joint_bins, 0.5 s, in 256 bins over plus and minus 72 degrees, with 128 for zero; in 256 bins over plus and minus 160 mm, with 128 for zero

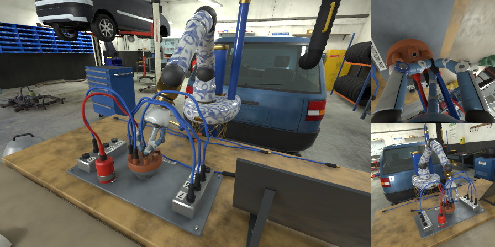R joints -16 42 -13 93 -9 24 39, 668 14 134, 41 -17 -90, 82 -36 44, 11, tips 0 -13 144, 12 6 144, -13 7 145. Torso joints 584. Base. Camera 1044 317 432, -84 -37 -39, -42 91 3

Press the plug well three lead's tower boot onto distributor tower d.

127 130 127 128 128 127 129 1 128 128 128 128 128 128 128 128 128 128 128 128 128
